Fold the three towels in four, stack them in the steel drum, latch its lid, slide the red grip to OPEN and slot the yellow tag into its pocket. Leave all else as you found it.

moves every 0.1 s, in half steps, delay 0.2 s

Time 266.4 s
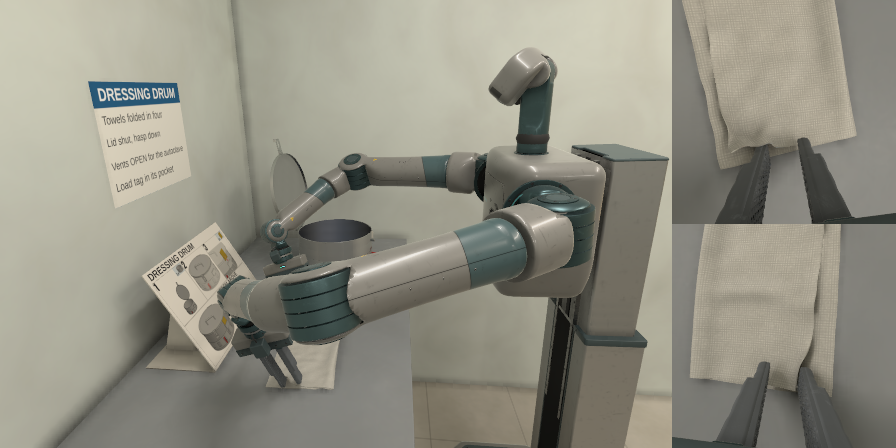C517 R467658532527593475406531514030e516559590 L466658457532593517594470486029e492565381

R446408505501476513500 L484408506495476511500
R459416489501460520500 L522416517492462519500
R475436473502448526500 L560436526489452524500
R478442464500444529500 L578444531489446527500
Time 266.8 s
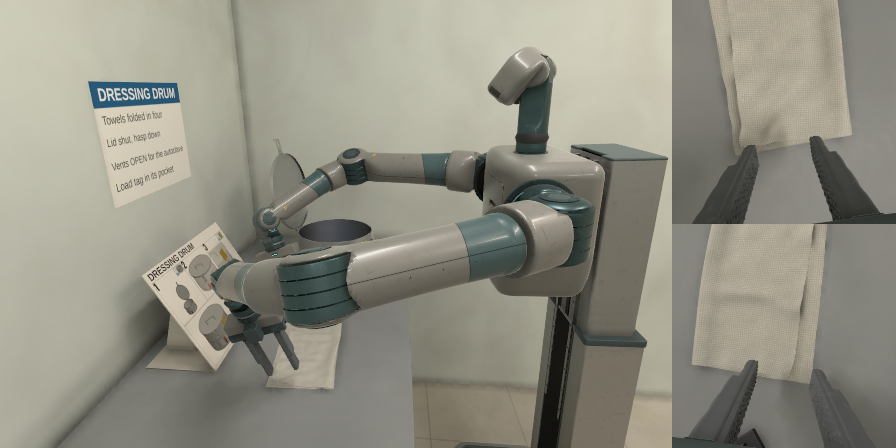C517 R460646533524595479403525503054e514553587 L464646458526595517597474497053e492555378

R481448461502442530500 L584448532489444527500
R482452459500442529500e494464479 L583450534492444526500e508426506
R484458456499442523500e490474472 L577456539494442523500
R483464450495440518500e484486463 L571464545497440519500
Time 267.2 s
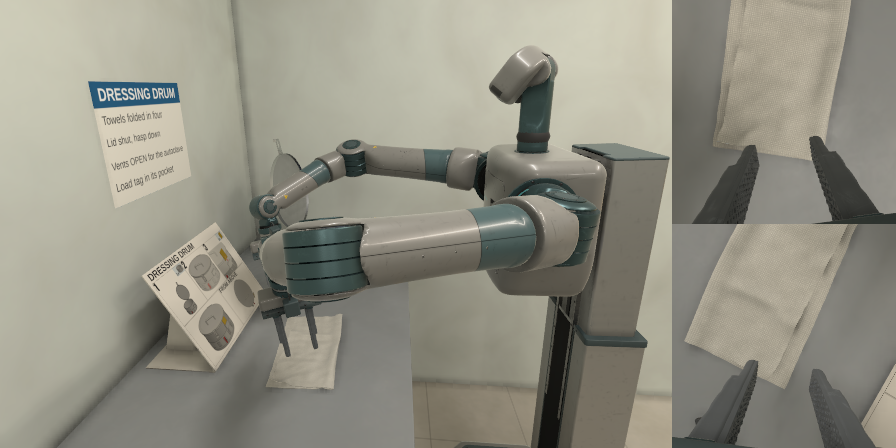C517 R456637527514598486405509471054e513546585 L476637463504599516595491529053e495543375

R485476444492438509500 L561476553502438516500
R485486440490438501500 L550486558504436512500
R490496436491438496500 L541494561508436510500
R495496436491438492500 L535496562509436508500
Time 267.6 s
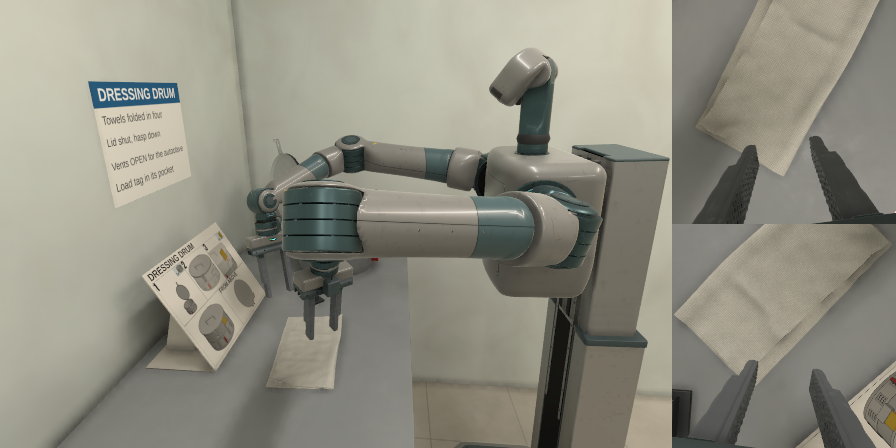C517 R453632518512598486420501439054e510545578 L487633471488598514580501560053e493535383

R502498436493436493500 L527498561509436508500
R511498437494436494500 L519498561507436507500e477508588
R518498440496436495500 L510498560506434506500e479508592
R524498442498436496500 L504498558504434505500e483508594
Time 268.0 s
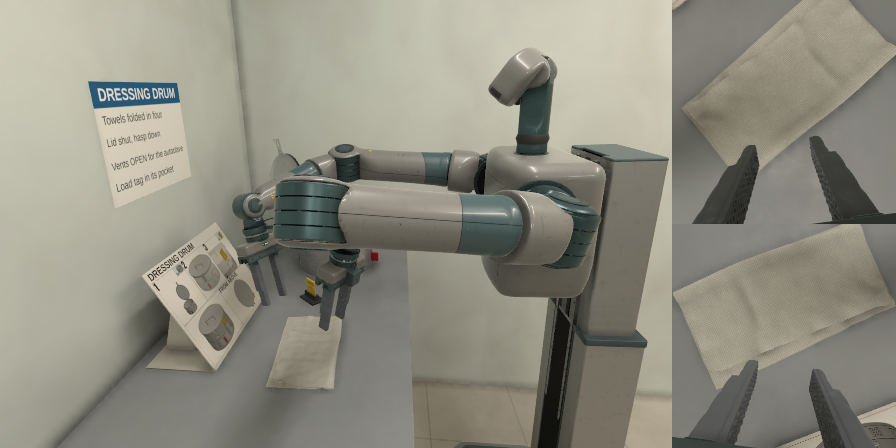C517 R452632507521597488448501415054e506549565 L491633481479597512553501585053e489536396

R528498444498436496500 L500498558502434504500e485510594
R530498448498440496500 L497498551502438504500e490510587
R523498462499456497500 L499498538501456503500
hold
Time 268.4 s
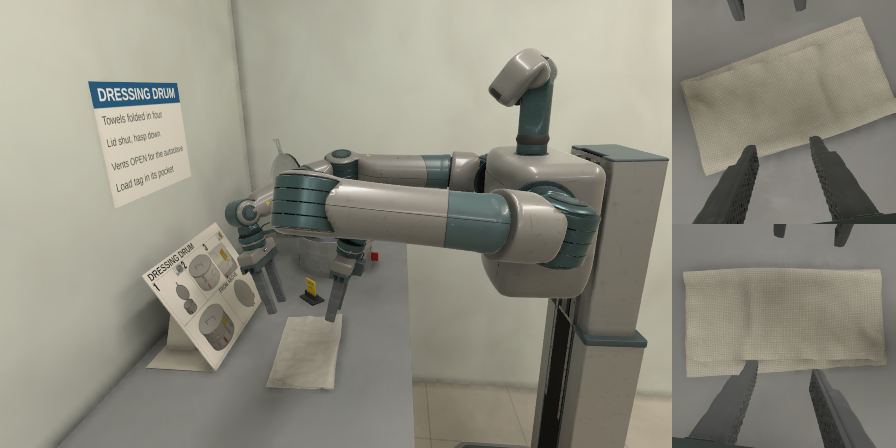C517 R456632498527596495482500402054e503551554 L492633490473596504518500598053e487537412

hold
hold
hold
R494546501502502516496 L496544499502502511496
